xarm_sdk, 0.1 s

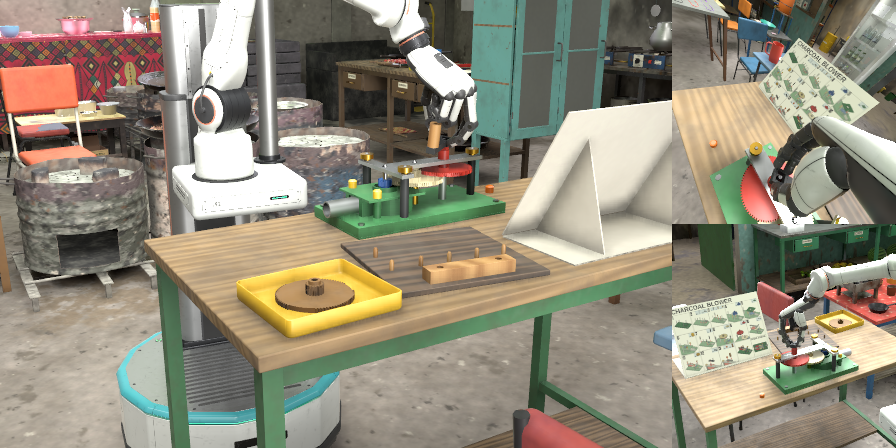R 524 383 143, -20 2 -98, 79 60 -14, 21, tips 21 45 176, 34 87 178, 9 88 177, -15 61 79, -31 60 72. Base. Camera 1936 -417 440, -89 34 -29, 36 93 -1
arm.set_servo_cartesian([523.8, 382.8, 142.7, -171.7, -7.9, 126.0])
arm.set_gripper_position(133)
arm.move_thumb(20.6, 45.4, 176.2)
arm.move_index(34.1, 87.4, 178.1)
arm.move_middle(8.7, 88.4, 177.1)
arm.move_ring(-14.7, 61.2, 79.4)
arm.move_little(-31.4, 59.6, 72.5)
base.move(0.0, 0.0, 0.0)

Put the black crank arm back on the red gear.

arm.set_servo_cartesian([522.4, 383.3, 140.8, -172.4, -6.9, 126.1])
arm.set_gripper_position(39)
arm.move_thumb(27.1, 86.7, 159.2)
arm.move_index(30.4, 64.6, 169.2)
arm.move_middle(7.9, 69.9, 168.3)
arm.move_ring(-15.1, 61.8, 78.9)
arm.move_little(-30.7, 59.5, 72.5)
